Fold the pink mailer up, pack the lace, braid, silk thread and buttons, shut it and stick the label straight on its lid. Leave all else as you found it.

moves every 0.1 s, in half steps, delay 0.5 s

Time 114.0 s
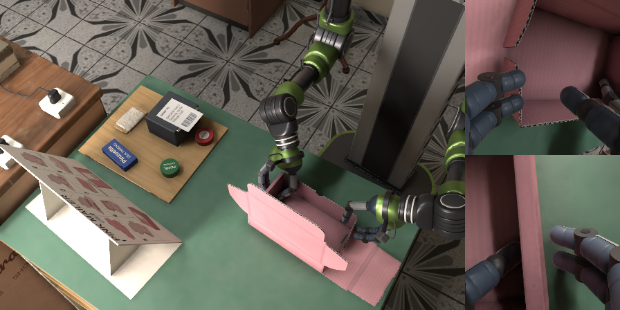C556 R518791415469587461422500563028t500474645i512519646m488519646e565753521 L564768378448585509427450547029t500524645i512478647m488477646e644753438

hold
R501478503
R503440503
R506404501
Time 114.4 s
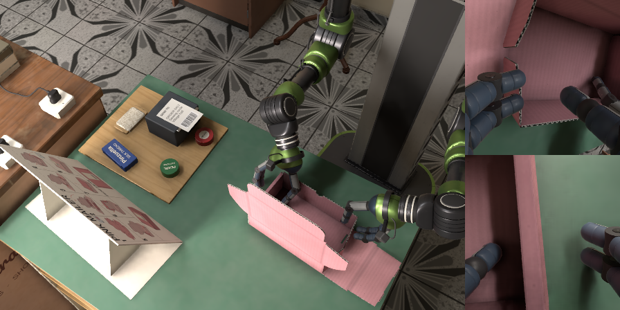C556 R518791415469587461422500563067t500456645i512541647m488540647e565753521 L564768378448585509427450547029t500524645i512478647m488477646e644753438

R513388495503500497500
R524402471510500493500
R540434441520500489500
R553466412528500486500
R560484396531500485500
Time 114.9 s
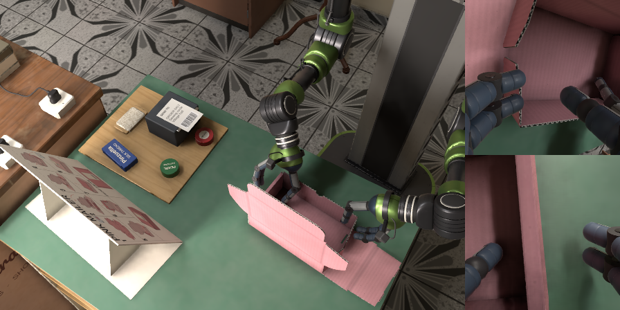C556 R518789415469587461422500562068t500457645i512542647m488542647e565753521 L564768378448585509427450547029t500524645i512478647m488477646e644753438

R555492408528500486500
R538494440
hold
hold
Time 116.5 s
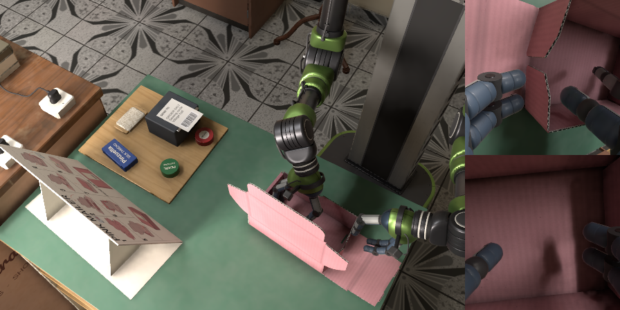C556 R530784396478596480422495562068t500457645i512542647m488542647e556751497 L570772370445583512430446547029t500524645i512478647m488477646e644752434

R498526504 L542522451
Rt500497501 L521512472
hold
Rt500496502m500498502
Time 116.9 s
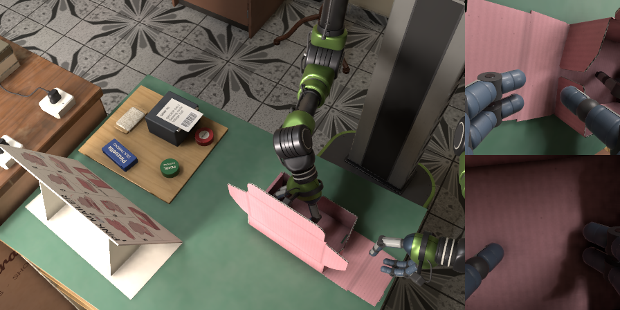C556 R530792396479595479422496562067t500458645i512542647m488542646e557751499 L580776359440579515433440545029t500524645i512478647m488477646e644750426

Rt500495502
hold
hold
Rt500494502
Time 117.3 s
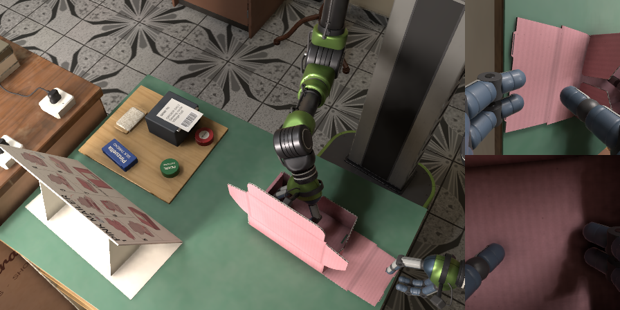C556 R530792396479595479421496562066t500459644i512542647m488543646e556751499 L588780350437575519437436543029t500524645i512478647m488477646e645748418

L495500498
Rt500493501
R498528504504500502500 L495500496
Rm500498501
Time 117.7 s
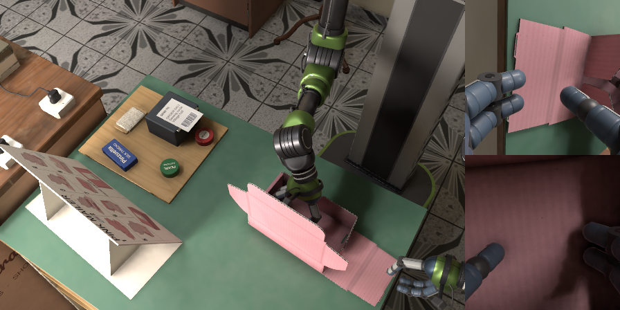C556 R530792396479595479421496562066t500459645i512542647m488543646e556751499 L588780350437576518436436543029t500524645i512478647m488477646e645748417

Rt500493500
hold
Rt500492500
L494508499
L486524498
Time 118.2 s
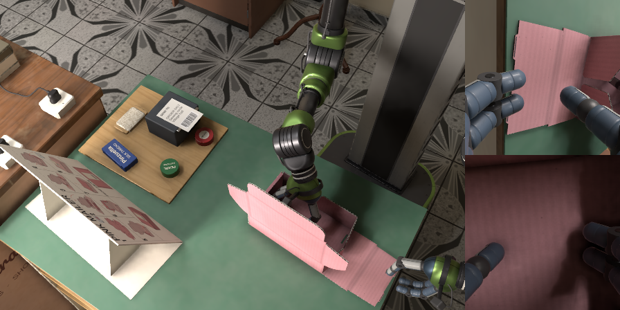C556 R530792396479595478421497562066t500458646i512542647m488542646e556751499 L588780350437576518436436544029t500524645i512478647m488477646e645748417

Rm500499502 L479538497
Rt500492501 L479544497
L483542499
L489536500
Rt500491501 L493528501
Rm500500501 L492518503
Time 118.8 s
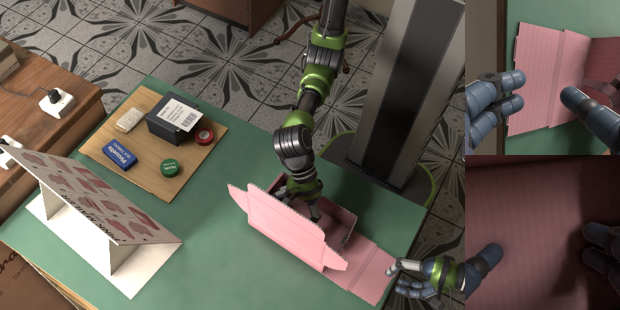C556 R530792396479595479421496562067t500458645i512542647m488542646e556751499 L587781349437576518436436544029t500524645i512478647m488477646e645747417

L491510505
L488506508
Rt500491500
Rm500501501 L490504507
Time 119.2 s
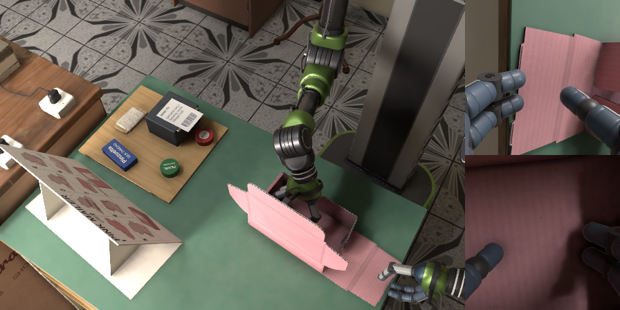C556 R530792396479595479421496562067t500458645i512542647m488541647e556751499 L584788349437575518436436543029t500524645i512478647m488477646e644747415

Rt500490500
Lm500500501
hold
hold
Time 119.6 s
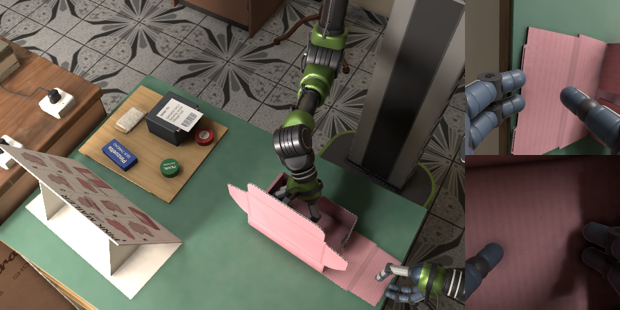C556 R530792396479595479421496562067t500458646i512542647m488541647e556751499 L583790350437576518436437544029t500524645i512478647m488478646e644747416

Rt500489500 L494502504
L493496506m500501501
L493490506
Rt500489501 L491484505
L490478507m500505500
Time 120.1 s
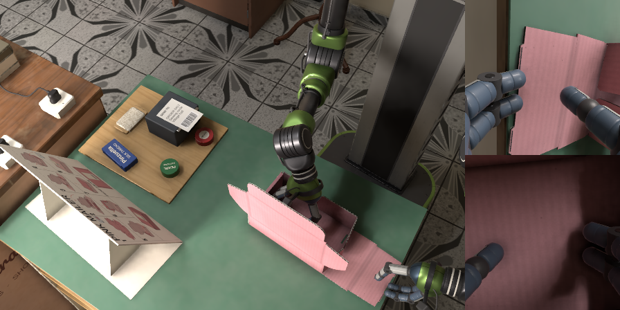C556 R530792396478595479421496562067t500458645i512542647m488542647e556751499 L583789350438576518436437544030t500524645i512478647m488476646e644747416

Rt500489501 L488472508
Rt500488500m500502501 L484466510m500509499
L481464513m500512498
L475462517m500515497
L470462522m500518496
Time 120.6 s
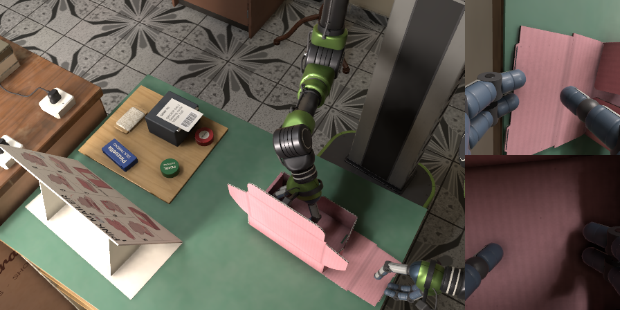C556 R530792396479595479421496562067t500458645i512542647m488541646e556751499 L582788350438576518436437544032t500524645i512478647m488472648e643747417

L474472519m500520495
Lm500521495
Rt500488500 Lm500520495
hold
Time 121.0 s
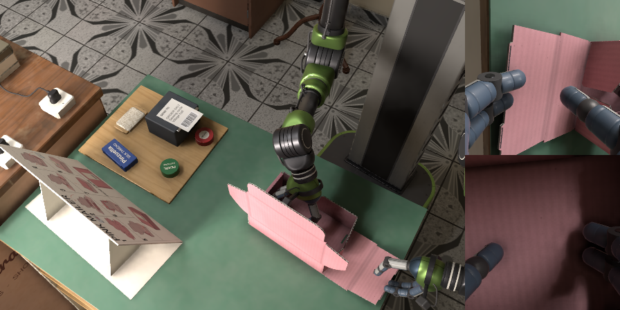C556 R530792396479595479421496562067t500457645i512542647m488542646e556751499 L581783351438576518436437544034t500524645i512478647m488467649e643748418

Lm500504500
Lm500494503
Rt500489501 L510514492m500489503
L537534471m500490503
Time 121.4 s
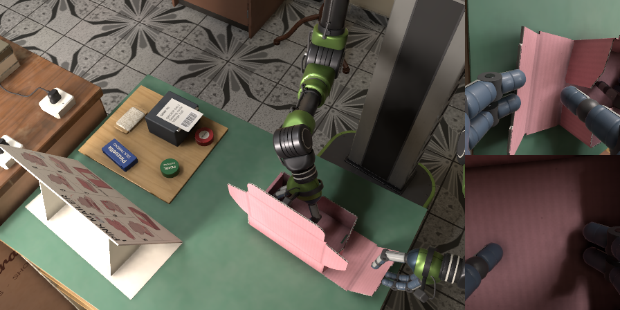C556 R530792396479595479422496562068t500457645i512542647m488542646e556751499 L579777353438577517435438544028t500524645i512478647m488479645e643748419

Rm500503502 L548554462m500493502
Rt500490501 L541566468i500504499m500493501
Rt500490500 L518558484
L494538504i500501500m500499500
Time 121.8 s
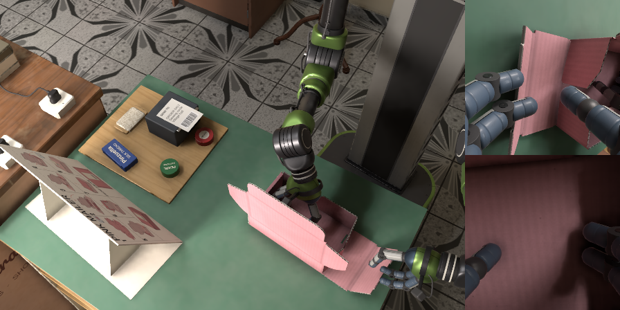C556 R530792396479595479422496562068t500456645i512542647m488541646e556751499 L578777354437576518436437544025t500524645i512476647m488488644e643749420

Rt500490500m500504501 L477518516
L470506524
L470492524
Rt500491500 L471474520499498497500
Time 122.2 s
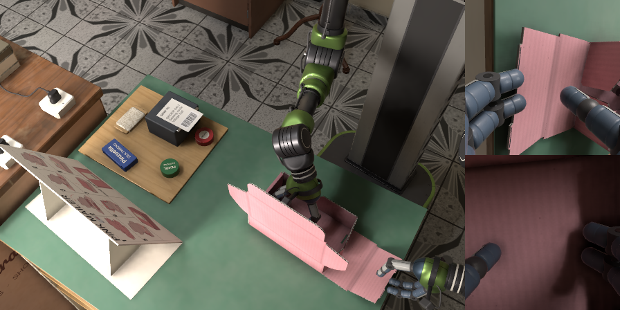C556 R530792397479595479421496562069t500456646i512542647m488541647e556751499 L584784349437575518436436543029t500524645i512477647m488478647e644747416

L472452518498498495500
Rm500504501 L471438520495498491500
L468430523493498490500
L463428529489498491500
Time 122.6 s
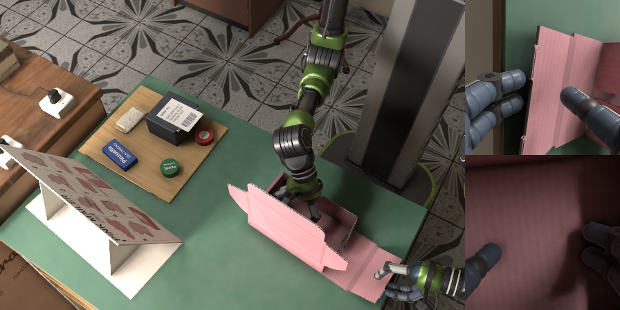C556 R530792396479595479422496562068t500456646i512542647m488541647e556751499 L582789351437575518436436544029t500524645i512477647m488477647e643747417

L457430533487498490500
L452434538486496492500i500500499
L446442542486496492500
Rt500491500 L442450546487496494500m500502500
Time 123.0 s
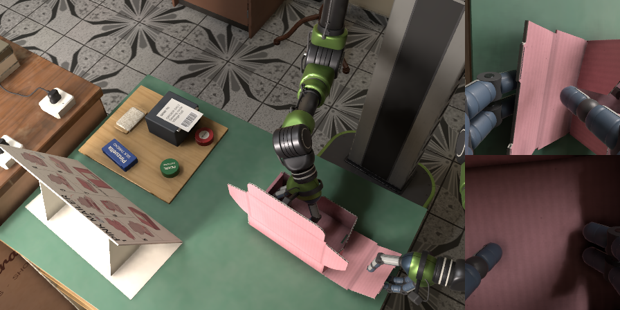C556 R530792396479595479422496562068t500457646i512542647m488542647e556751499 L578783354439577517434439544030t500524645i512477647m488477647e643749420

L438460549487496494500m500503499
Rm500504502 L436468550490498493500
L433478551493498492500m500504499
Rt500491500 L430486552494498493500i500500501
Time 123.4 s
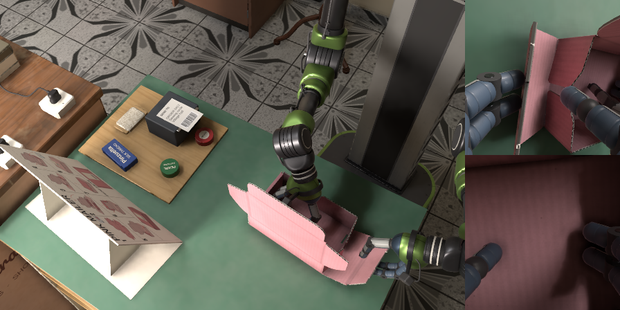C556 R530792396479595479422496562068t500457646i512542647m488542646e556751499 L572772359444582511430446547030t500524645i512477647m488475647e642750425

L440492545
Rm500505501 L461496528
L481500513
Rt500492500 L492502503500500500500
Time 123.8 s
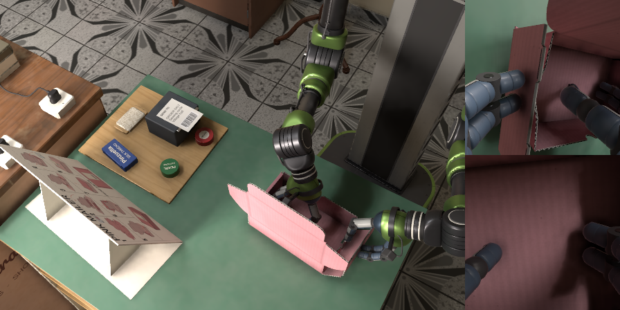C556 R530792396479595479422496562068t500457646i512542647m488542646e556751499 L562765366447585503427452549030t500524645i512477646m488476647e640751430

Lm500502500
hold
Rm500505501 L504500495t500505500i500496499m500497500
L528502477503500503500i500495499m500495500
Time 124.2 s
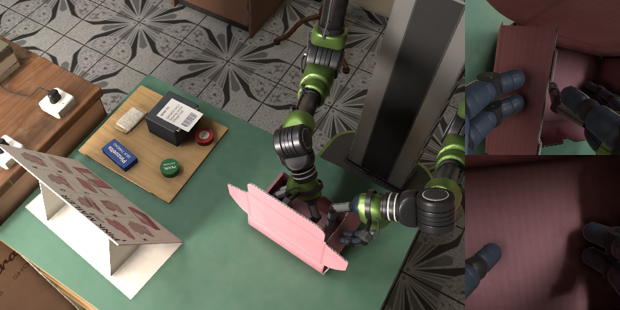C556 R530792396478595479422496562068t500456645i512542647m488541647e556751499 L553763373450586501425456549030t500524645i512477647m488477646e638751432

L556504455504502506500i500496500m500494500
L580504440507502510500m500495500
L593504435507504510500
Rt500493501 L601504442501508512500
